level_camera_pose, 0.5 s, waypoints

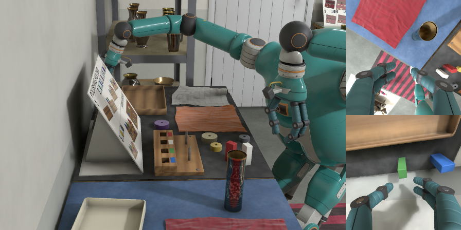R -281 561 1689, -38 93 0, -1 0 -100, 42, tips 0 -30 145, 12 29 147, -12 29 147. L 277 437 949, 0 100 0, -55 0 84, 31, tips 0 25 145, 12 -24 147, -12 -24 147. Base. Camera 661, 1 38 92, 100 -1 0
R430640672462593500499500400042t500500500i500500500m500500500 L569609487500600500445500584031t500500500i500500500m500500500 B500500500

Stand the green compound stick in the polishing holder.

R431652672462593498506500400030t500505499i500495500m500495500 L569609487500600500445500584032t500501500
